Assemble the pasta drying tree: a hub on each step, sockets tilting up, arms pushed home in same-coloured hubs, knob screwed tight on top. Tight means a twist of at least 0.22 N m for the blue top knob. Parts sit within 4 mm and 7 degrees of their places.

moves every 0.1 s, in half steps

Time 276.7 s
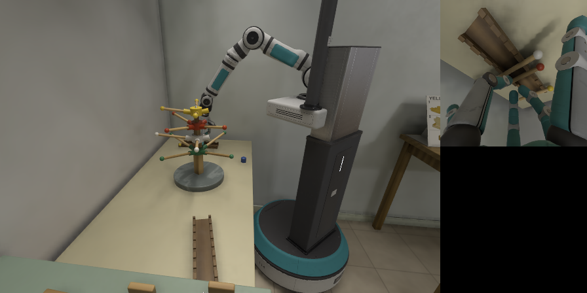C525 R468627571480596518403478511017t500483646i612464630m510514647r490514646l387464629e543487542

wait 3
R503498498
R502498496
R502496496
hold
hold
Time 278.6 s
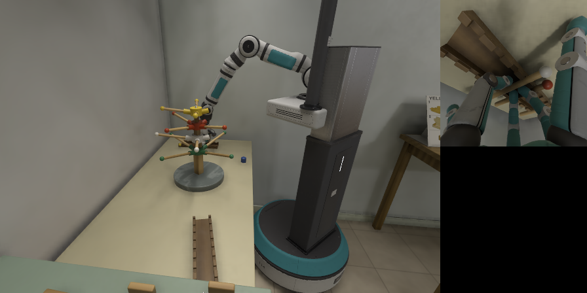C525 R468640570480596518403478511015t500485647i611464631m509513647r491513647l387464629e539496543

Rt500505500m497496500r503496500
Rt500501499i502499498m500499499r501499499
Rt500513492i501500499m493490493r507490493l502500502
Rt500524482i498500502m487481484r513481484l505501504
Rt500531474i494502505m483476478r517476478l507502506
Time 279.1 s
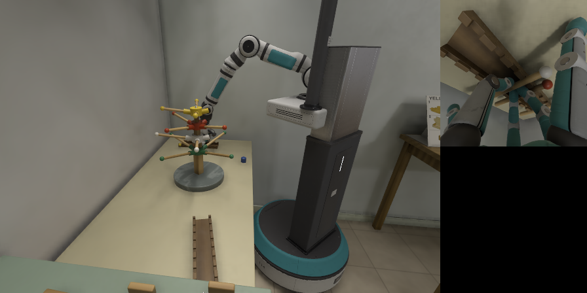C525 R468640570480596518403478511008t500488646i610464632m507510646r493510646l388464630e539496543

Rt500530475i493502506r516477479l506502505
Rt500529476i493502505l506502505
R502490499t500528477i494502505r515477480l506502505
R502478499l506502505
R503460498i495502504l506502504
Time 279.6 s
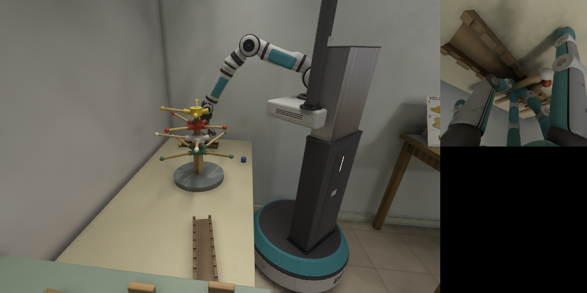C525 R468638570480596518403478511006t500489645i601467639m506510645r494510645l397467638e539495543

R506448494499498498500i497501502
R512436481496488498500i499500500l502501501
R521432466493478493500l503501502
R531422448491468489500i499500500l505502503
R537414435488462488500i496501502m485476480
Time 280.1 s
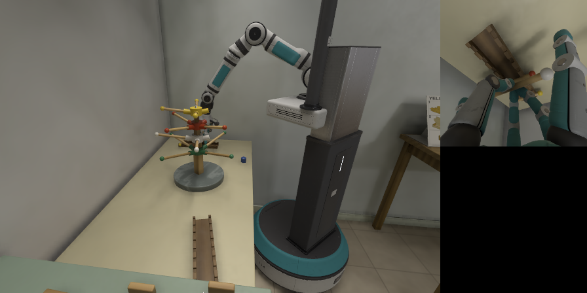C525 R471623565482597513402482501006t500489645i598468640m506510645r494510645l402468641e546481540

R540410428486458490500i494502503l503501501
R542412427484454489500i494502503l502501501
R545416421482450490500
R548422414481446493500i496502502m485476479r514477480l503501501
R550436413481444495500
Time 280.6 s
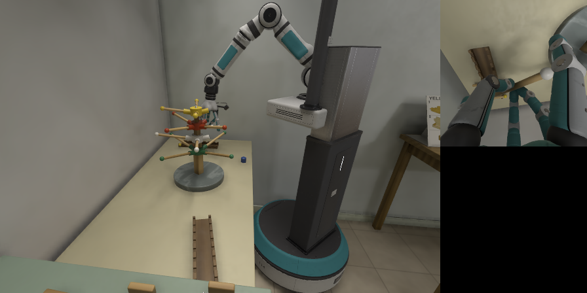C525 R484599542490599492410487458006t500489645i592470644m506510646r494510645l408470644e560464533

R550448413480444498500
R551460407478440502500l502500501
R556468400476436503500
R559478393474434507500
R561484389472434512500
